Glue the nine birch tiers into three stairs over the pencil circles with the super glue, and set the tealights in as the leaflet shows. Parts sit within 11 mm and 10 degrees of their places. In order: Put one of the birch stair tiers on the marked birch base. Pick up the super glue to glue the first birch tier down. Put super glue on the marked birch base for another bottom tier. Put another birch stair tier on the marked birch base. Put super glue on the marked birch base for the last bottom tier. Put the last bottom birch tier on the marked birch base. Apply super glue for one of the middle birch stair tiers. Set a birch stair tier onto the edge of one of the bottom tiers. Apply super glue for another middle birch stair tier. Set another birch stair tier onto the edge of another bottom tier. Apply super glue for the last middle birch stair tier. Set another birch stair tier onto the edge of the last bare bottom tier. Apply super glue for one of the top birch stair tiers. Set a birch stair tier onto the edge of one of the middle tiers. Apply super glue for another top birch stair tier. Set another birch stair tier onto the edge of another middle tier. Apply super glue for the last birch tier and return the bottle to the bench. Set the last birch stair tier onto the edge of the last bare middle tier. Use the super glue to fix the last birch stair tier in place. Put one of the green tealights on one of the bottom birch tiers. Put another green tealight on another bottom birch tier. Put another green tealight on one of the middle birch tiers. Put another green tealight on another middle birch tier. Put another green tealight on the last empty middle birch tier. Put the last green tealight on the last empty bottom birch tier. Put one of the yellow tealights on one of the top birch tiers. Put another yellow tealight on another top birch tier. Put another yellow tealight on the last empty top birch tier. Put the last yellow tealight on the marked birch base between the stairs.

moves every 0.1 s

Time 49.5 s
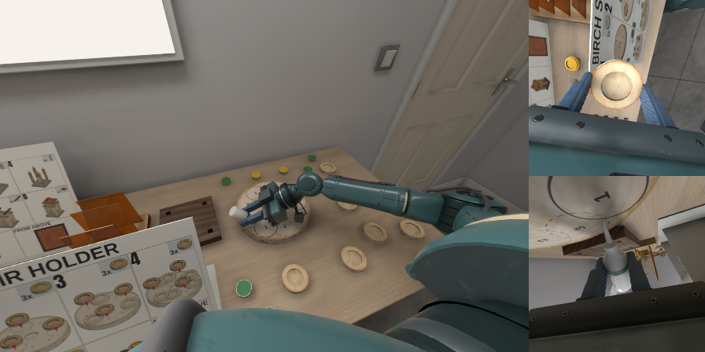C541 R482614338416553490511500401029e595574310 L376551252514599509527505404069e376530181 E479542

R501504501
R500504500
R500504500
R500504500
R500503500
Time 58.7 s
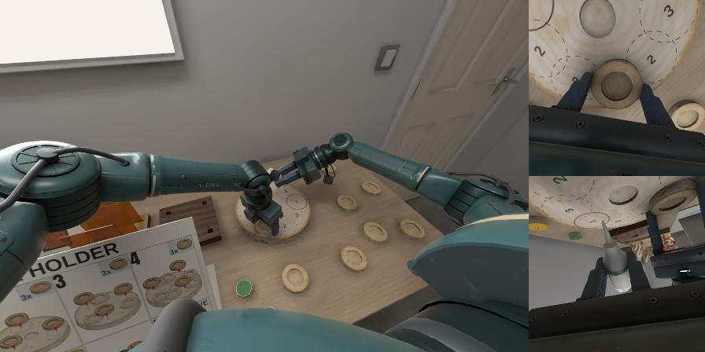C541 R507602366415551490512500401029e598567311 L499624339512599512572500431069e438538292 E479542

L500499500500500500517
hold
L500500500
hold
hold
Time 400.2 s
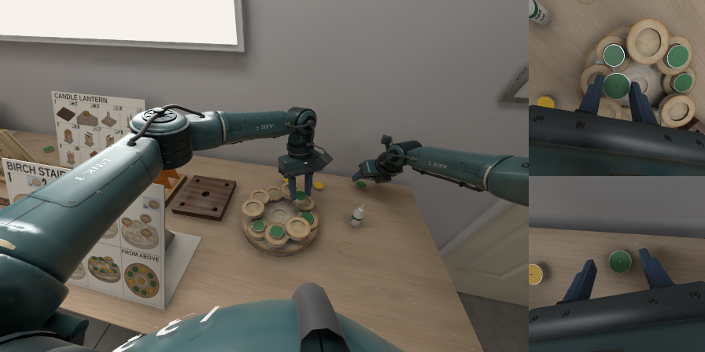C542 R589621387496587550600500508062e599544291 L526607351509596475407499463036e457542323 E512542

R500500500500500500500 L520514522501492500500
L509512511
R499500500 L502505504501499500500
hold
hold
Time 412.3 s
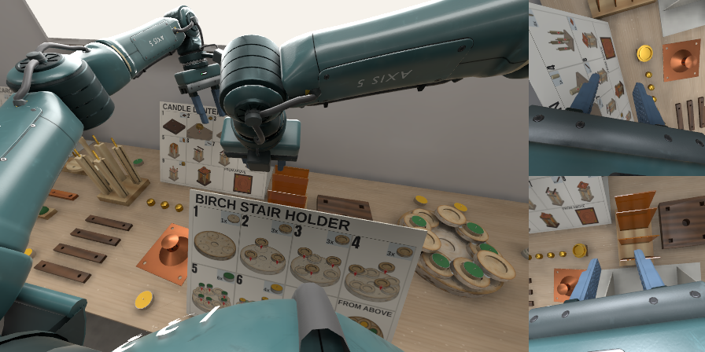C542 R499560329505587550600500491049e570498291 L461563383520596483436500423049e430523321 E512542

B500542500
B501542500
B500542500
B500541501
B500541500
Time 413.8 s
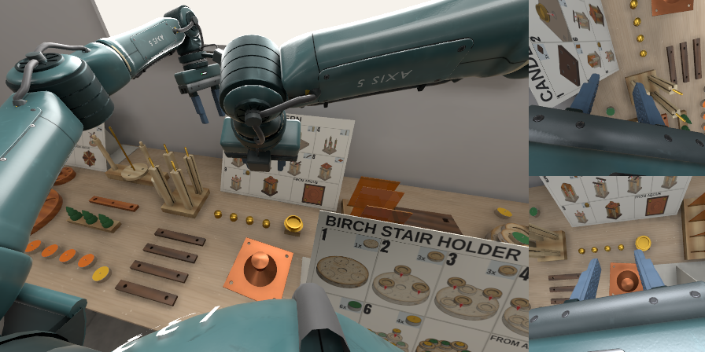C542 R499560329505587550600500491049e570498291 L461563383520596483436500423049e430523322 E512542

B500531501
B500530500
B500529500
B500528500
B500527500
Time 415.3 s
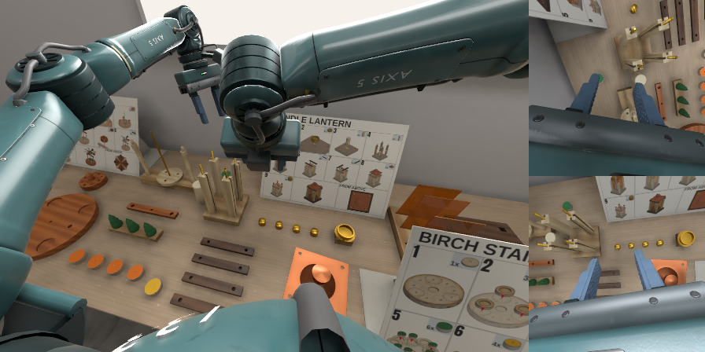C542 R499560329505587550600500491049e570498291 L461563383520596483436500423049e430523322 E512542

B500510500
B500508500
B500506500
B500504500
B500503500
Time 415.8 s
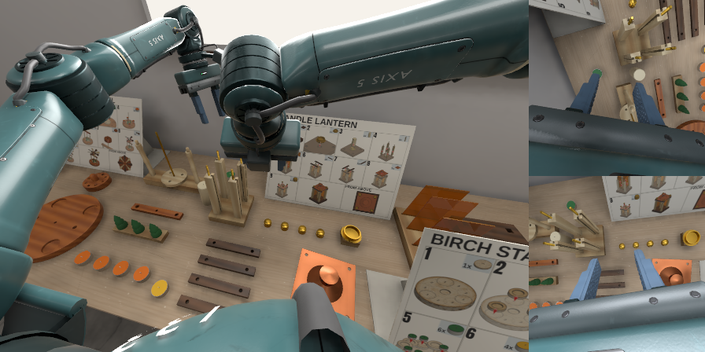C542 R499560329505587550600500491049e570498291 L461563383520596483436500423049e430523322 E512542

hold
hold
hold
L501508503500492501500
L501517506501483503500
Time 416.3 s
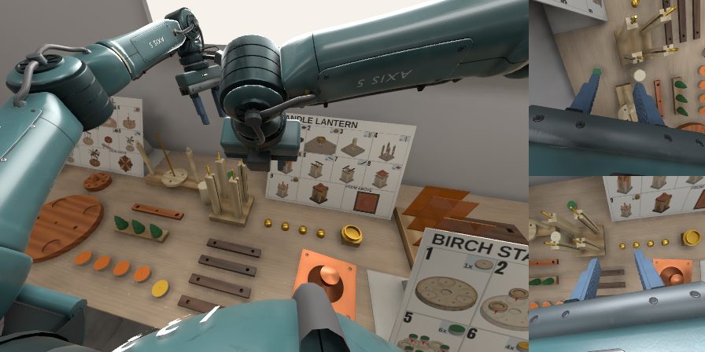C542 R499560329505587550600500491049e570498291 L462565384520597485442499419049e430523322 E512542

L500526510501474504500
L501530512501469503500
L502533513501467502500
L501534513501466502513
L501533513501466501500
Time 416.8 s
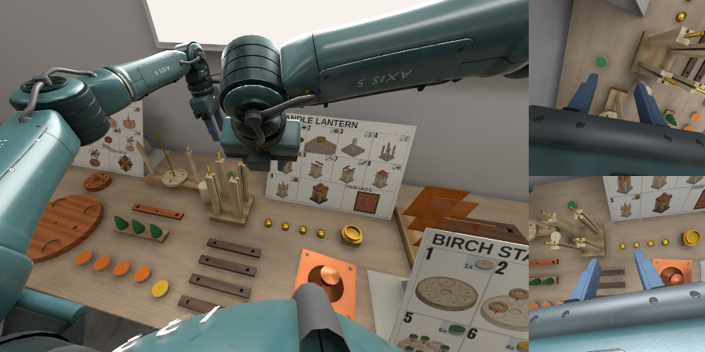C542 R499560329505587550600500491049e570498291 L462580390520598496489499401053e425530321 E512542

L501533513502466500500
L501534513502466499500
L502536512501466498500
L502541512501467497500
L501547512501469497500
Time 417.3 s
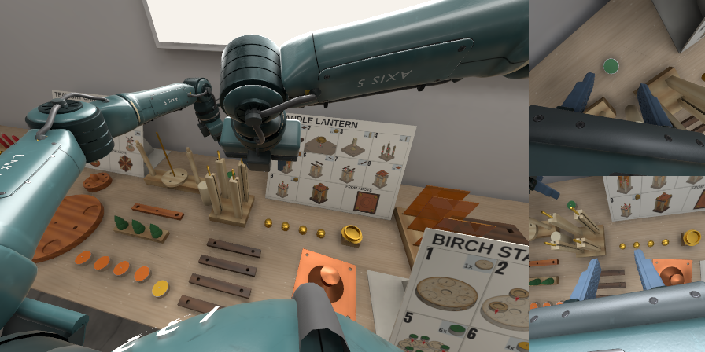C542 R499560329505587550600500491049e570498291 L463601397519597512553500415062e423538321 E512542

L501551509501475497500
L501551506501483498500
L500542504501491499500
L500531502
L500515500
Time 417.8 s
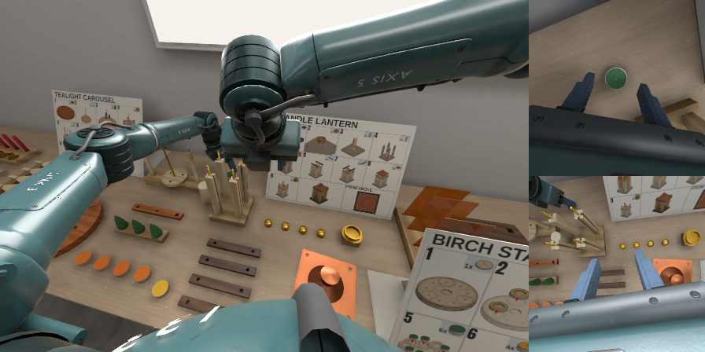C542 R499560329505587550600500491049e570498291 L463623399518597517570500428062e428550321 E512542

L500505500
L500500500
hold
L500502500
L501510501
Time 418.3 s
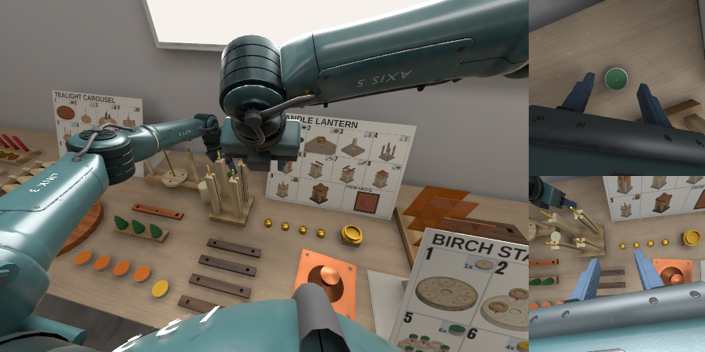C542 R499560329505587550600500491049e570498291 L463624399518597518570500428062e428551321 E512542

L502518501
L502521501
L501517501
L501510500
hold
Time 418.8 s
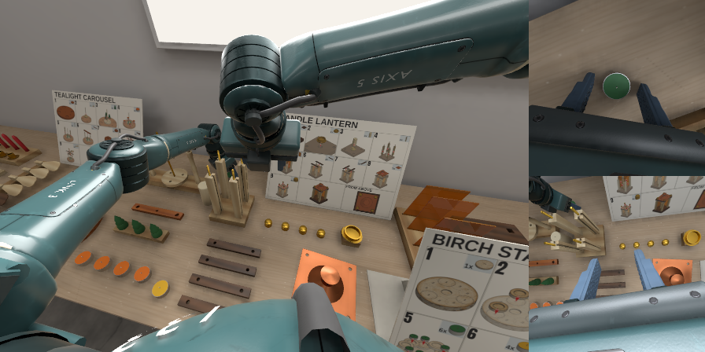C542 R499560329505587550600500491049e570498291 L463632399518597518570500428062e433556321 E512542

hold
L499500500500500500463
L499500500
hold
hold
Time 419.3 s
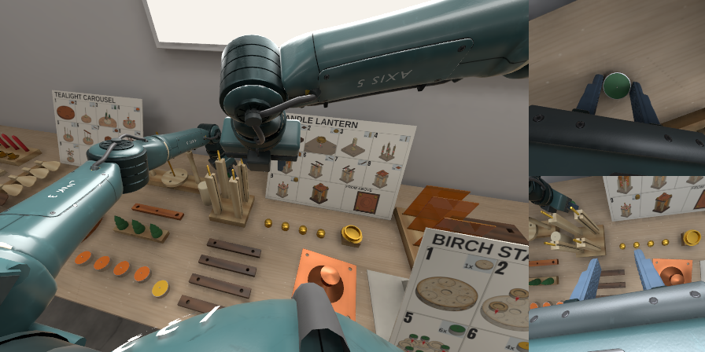C542 R499560329505587550600500491049e570498291 L463632399518597518570500428037e433556321 E512542

hold
hold
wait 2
R496503497497492498500 L500484500
R490507493493484497500 L500467500
R481513491491478496500 L499452500
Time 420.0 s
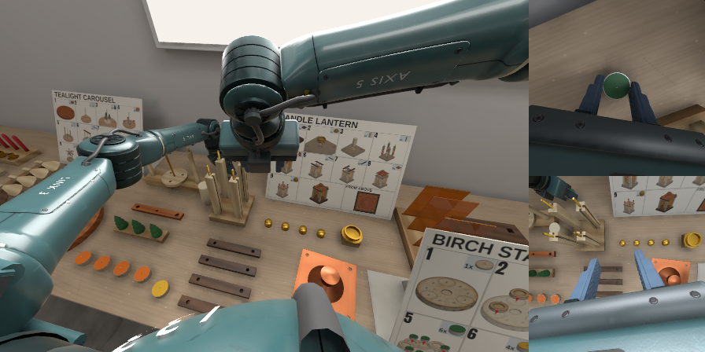C542 R498562328502589546600497502049e570500292 L463625399518597518570500428036e430552321 E512542

R474517491490475497500 L500446499
R469520491491474498500 L500443499e486466499
R467519489491474500513 L500443499
R464516487493474503500 L499443497
R461512485494473506500 L499443494
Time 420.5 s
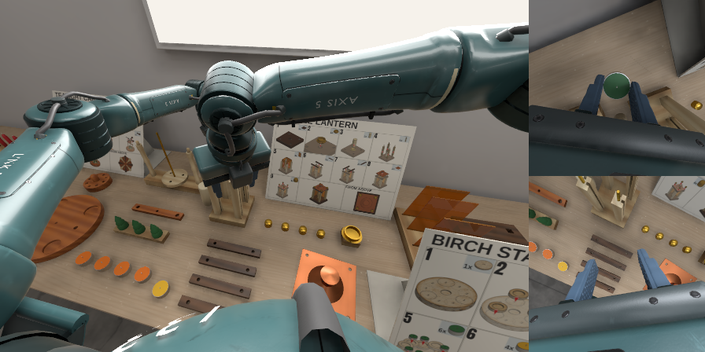C542 R482571322486595529588499547062e563510298 L463596399518597518570500428036e422536321 E512542

R457507481496474509500 L498444491
R455502478497475512500 L498444488
R456499478500475513500 L498445486
R459498479502475513500 L498448486
R465500482504475512500 L498460489
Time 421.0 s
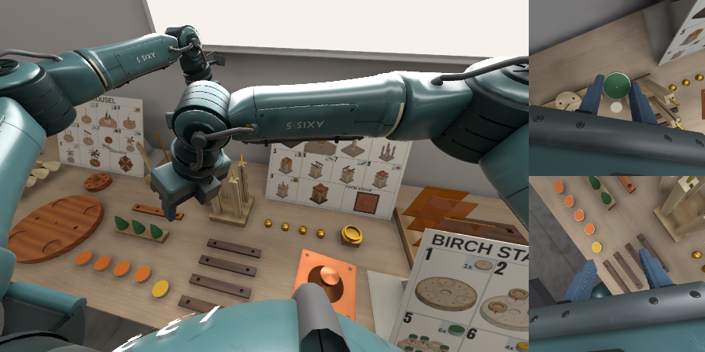C542 R459572311459590513556514581062e557521301 L462567393519597518570500428036e417523317 E512542

R469503484505474510500 L498472493
R473506486507474509500 L499486497
R476510487508475509500
R478523486509477508500
R478537485509479507500
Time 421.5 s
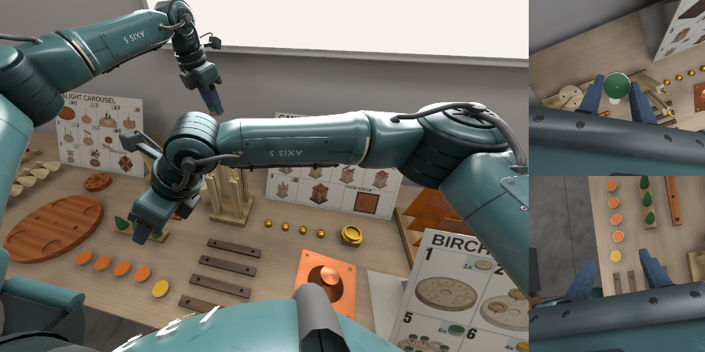C542 R446578304441581501513509599062e553532303 L462560391519597518570500428036e416520317 E512542

R480547485507484506500
R484551487505490505500
R488553487503494503500
R490554488502496501500
R491553490501498501500
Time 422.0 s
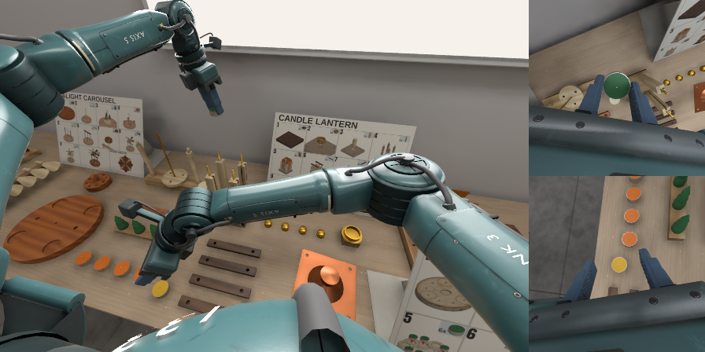C542 R437604297436577496493500600062e546550301 L462560391518597518570500428036e416520317 E512542

R493550491
R495538493
R497524495
R499510498
hold
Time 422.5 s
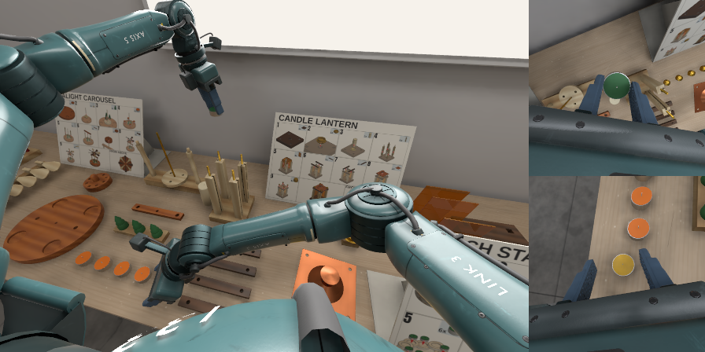C542 R435622293436576495493500600062e543560298 L462560391519597518570500428036e416520317 E512542

R500500501
hold
R500502500
R500510502
R500519504
R500522503
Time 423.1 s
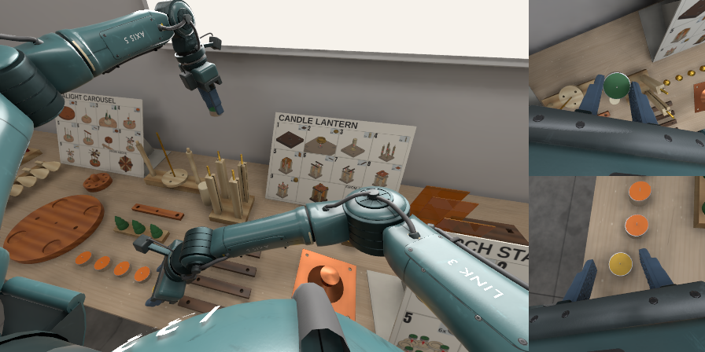C542 R435626294436576496493500600062e542562297 L462560391519597518570500428036e416520317 E512542

R500519501
R500511500
R500504500
hold
R500500500500500500463
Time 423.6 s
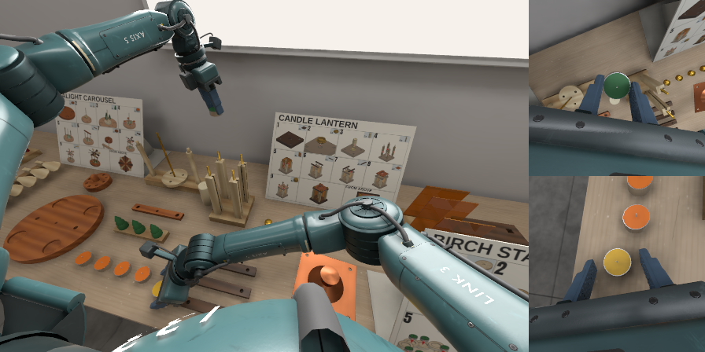C542 R435631295436576496493500600062e541565296 L462560391519597518570500428036e416520317 E512542

hold
hold
hold
hold
hold
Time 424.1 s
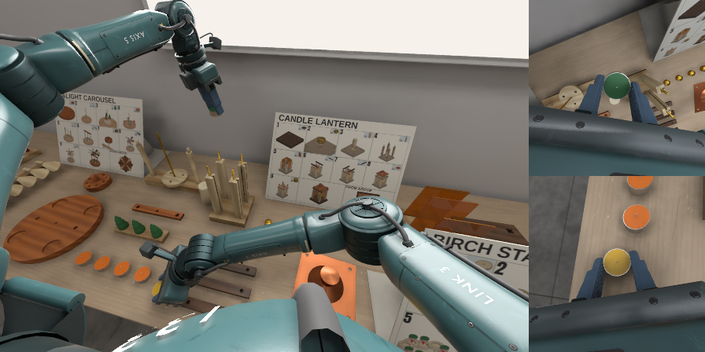C542 R435631295436576496493500600036e541565296 L462560391519597518570500428036e416520317 E512542

hold
hold
R502483500
R505465500
R512453498
R519451496
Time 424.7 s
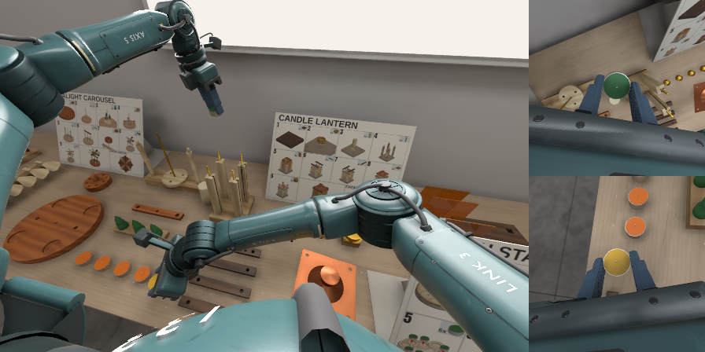C542 R438616294436577496493500600036e545558299 L462560391519597518570500428036e416520317 E512542

R526451495
R530452494
R531453493
R531454493
R531455492
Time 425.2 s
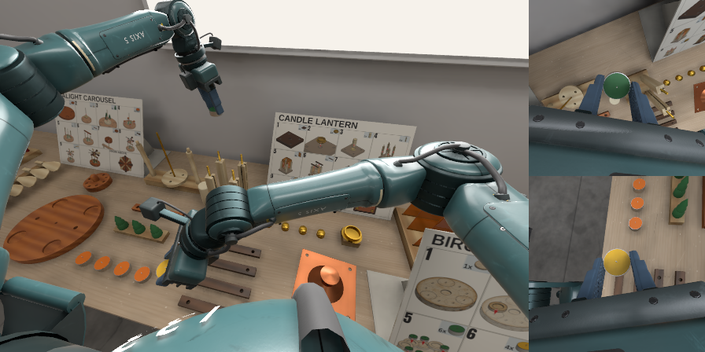C542 R454592291436576496493499600036e562544303 L462560391519597518570500428036e416520317 E512542

R531454493
R531453493
R531454493
R529457493
R526462494
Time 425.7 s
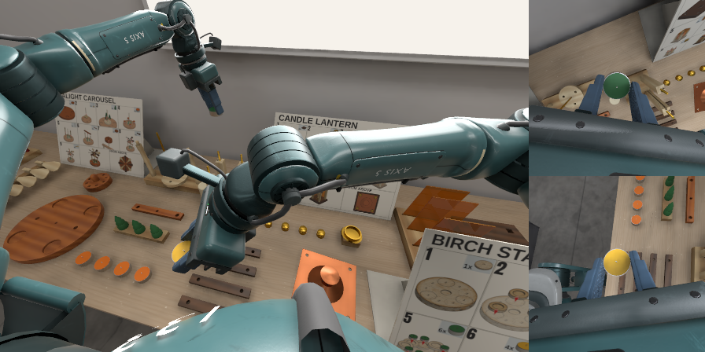C542 R470568287436576496493499600036e578531300 L462560391519597518570500428036e416520317 E512542

R518474496
R511484498
L500500500
R501498500
hold
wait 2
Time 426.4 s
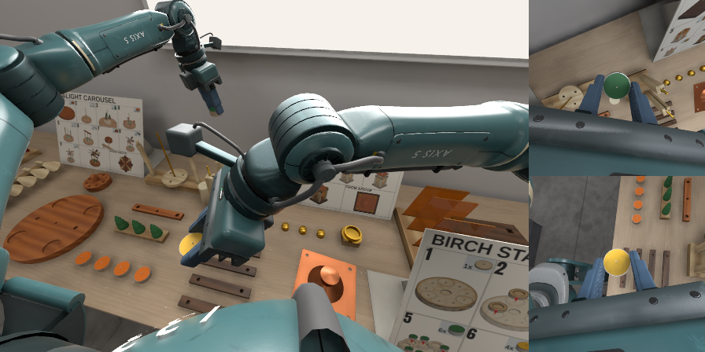C542 R474562287436576495493500600036e584528298 L462560391519597518570500428036e416520317 E512542

B500498500
B500496500
B500494500
B500492500
B500490500
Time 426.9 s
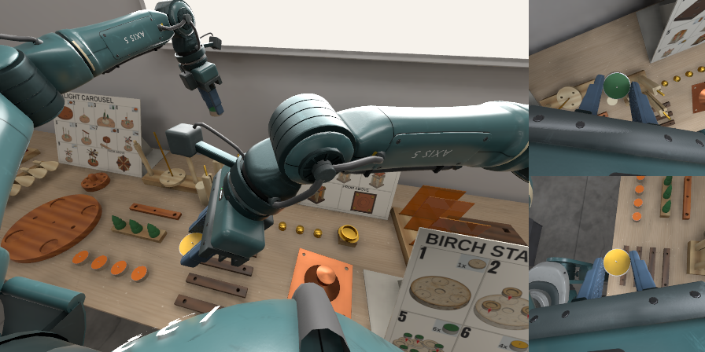C542 R474562287436576495493500600036e584528298 L462560391519597518570500428036e416520316 E512542

B500488500
B500486500
B500484500
B500481500
B500480500
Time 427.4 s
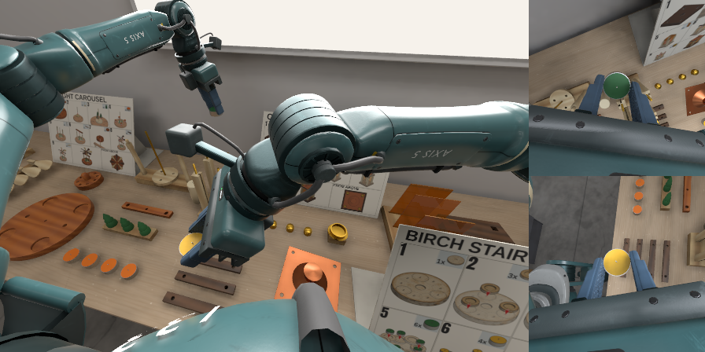C542 R474562287436576495493500600036e583528298 L462560391519597518570500428036e415520317 E512542

B500478500
B500476500
B500474500
B500473500
B500472500
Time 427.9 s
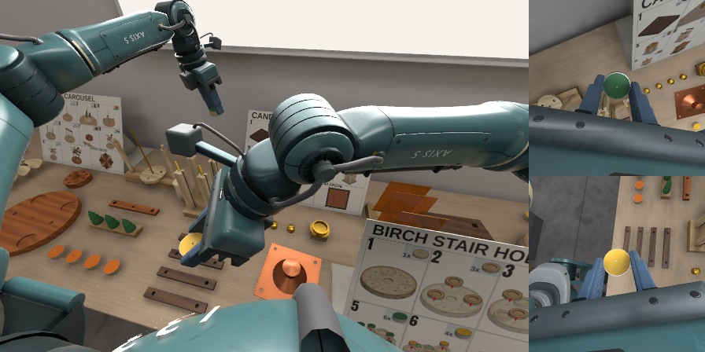C542 R474562287436576495493500600036e582528298 L462560391519597518570500428036e415520317 E512542

B501470500
B501469500
B500467500
B500466500
B500464500
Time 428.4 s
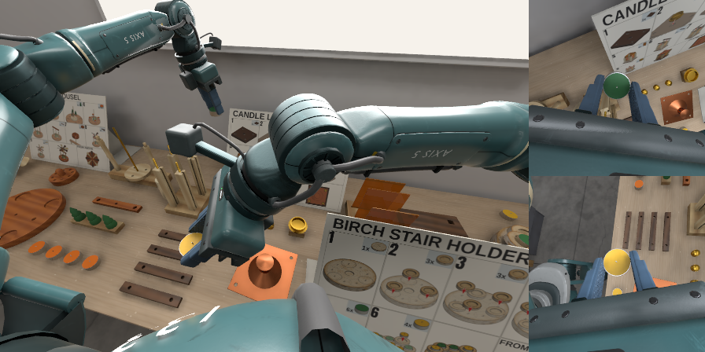C542 R474562287436576495493500600036e584528298 L462560391519597518570500428036e416520317 E512542

B500463500
B500462500
B500462500
B500461500
B500460500
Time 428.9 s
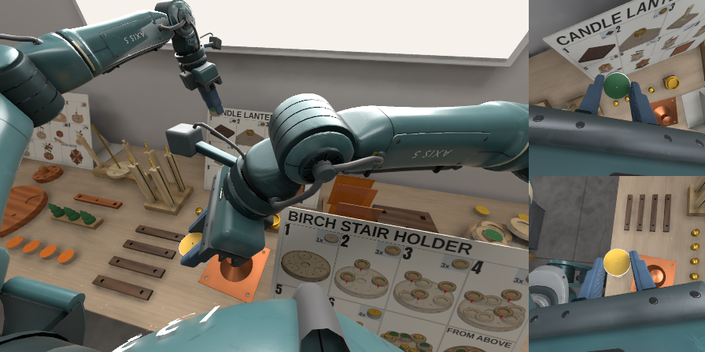C542 R474562287436576495493500600036e584528298 L462560391519597518570500428036e416520317 E512542

B500459500
B500459500
B500458500
B501458500
B501458500
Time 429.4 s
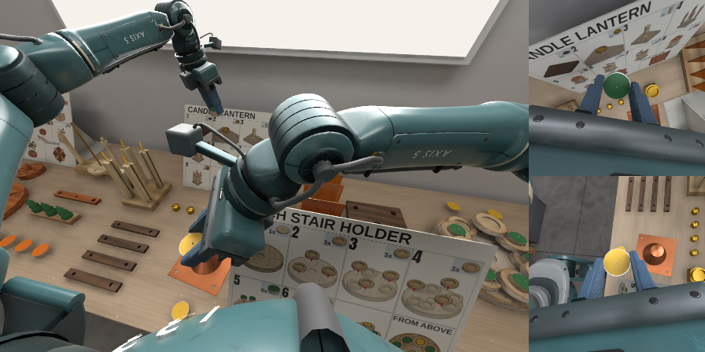C542 R474562287436576496493500600036e581528298 L462560391519597518570500428036e414520317 E512542

B500458500
B500458500
B500458500
B500458500
B500458500
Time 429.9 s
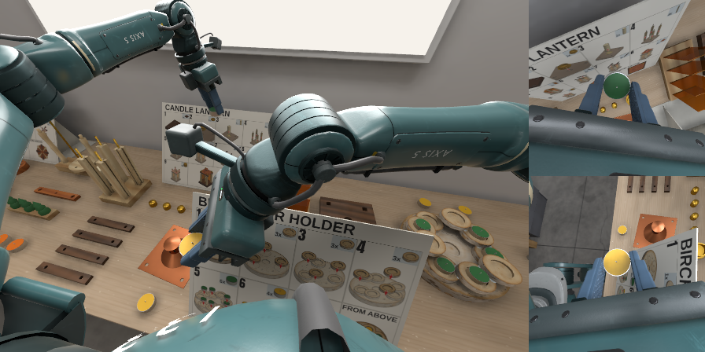C542 R474562287436576495493500600036e581528298 L462560391519597518570500428036e414520317 E512542

B500458500
B500460500
B500460500
B500461500
B500461500
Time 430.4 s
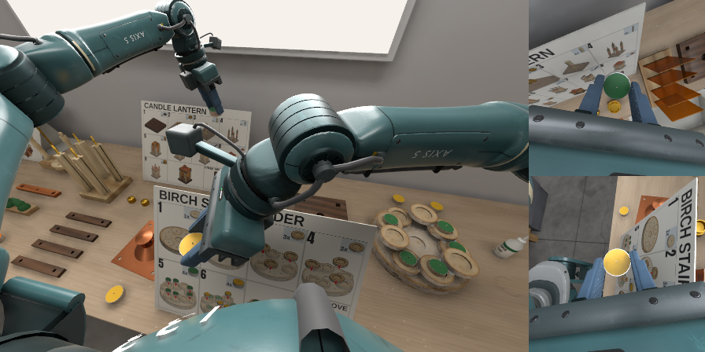C542 R474562287436576495493500600036e584528298 L462560391519597518570500428036e416520316 E512542

B500462500
B501463500
B501465500
B500466500
B500467500
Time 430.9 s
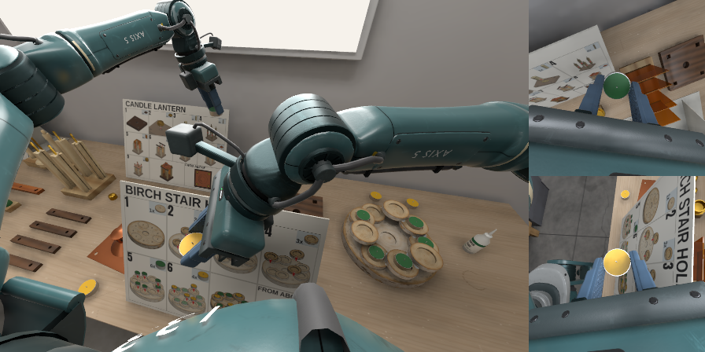C542 R474562286436576495493500600036e582528298 L462560391519597518570500428036e414520317 E512542

B500469500
B500470500
B500471500
B500473500
B500475500
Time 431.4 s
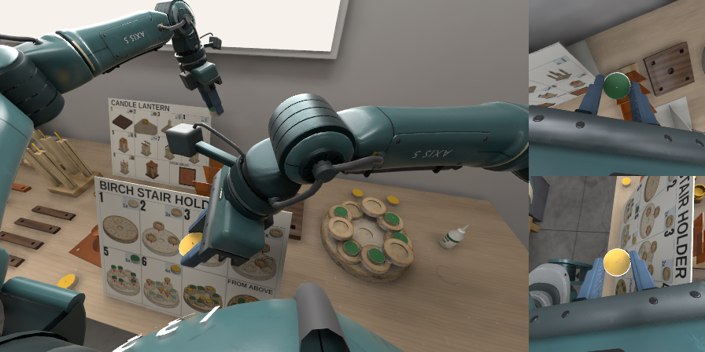C542 R474562287436576495493500600036e582528298 L462560391518597518570500428036e415520317 E512542

B500477500
B500478500
B500480500
B500481500
B500484500
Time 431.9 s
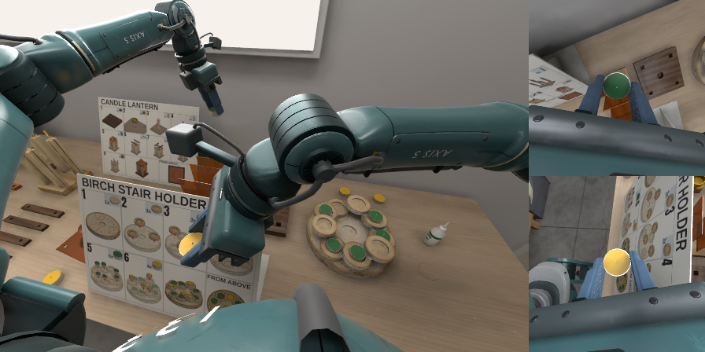C542 R474562287436576495493500600036e583528298 L462560391518597518570500428036e415520317 E512542

B500486500
B500488500
B500490500
B500492500
B500494500
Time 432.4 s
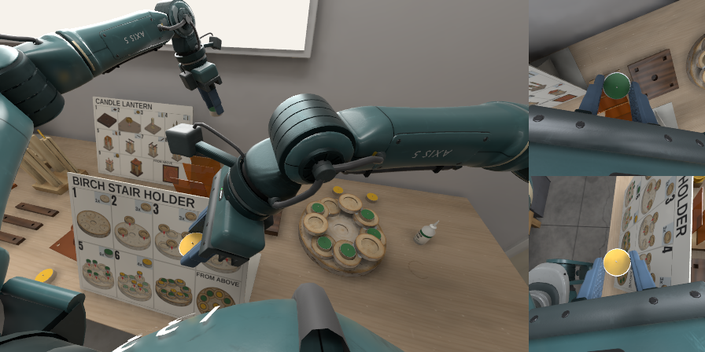C542 R474562287436576495493500600036e583528298 L462560391519597518570500428036e416520317 E512542

B500496500
hold
hold
hold
R511500497 L501502486497505499500
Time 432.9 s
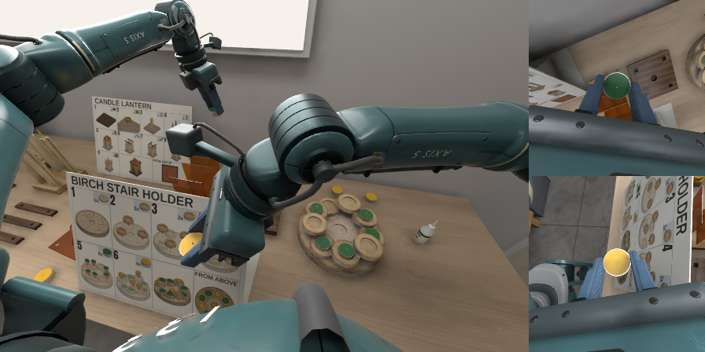C542 R474562286436576495493500600036e584528298 L462560390519597517569499428036e416520316 E512542

R522500495 L505504471493510497500
R525500494 L518507463492511495500
R520500496 L534511461493511493500
R511500498 L543515461494510492500
L544516462495509492500
